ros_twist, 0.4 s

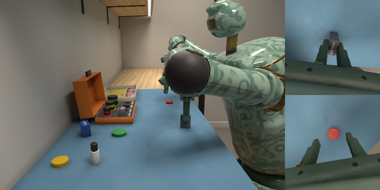R 438 -180 850, 17 -12 -98, -59 -81 -1, 60. L 389 132 823, 1 1 -100, -7 -100 -1, 19. Base. Camera 467 864 1087, 10 -96 -24, -99 -10 -3

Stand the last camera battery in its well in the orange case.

right_twist: {linear: {x: 0.000, y: 0.000, z: 0.000}, angular: {x: 0.00, y: 0.00, z: 0.00}}
right_gripper: {position: 0.060}
left_twist: {linear: {x: 0.004, y: 0.000, z: 0.079}, angular: {x: 0.00, y: 0.00, z: 0.07}}
left_gripper: {position: 0.007}
cmd_vel: {linear: {x: 0.000, y: 0.000}, angular: {z: 0.000}}
